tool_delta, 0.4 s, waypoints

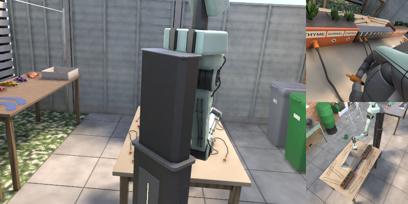R 305 738 1504, -5 99 -12, -52 8 85, 1, tips 22 41 128, 24 69 130, 8 54 76, -13 52 68. Base. Camera 803, 1 30 96, 100 -5 0

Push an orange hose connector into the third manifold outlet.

R547593465509504534499t501507496i501493497m500499501r500500500 B500500500
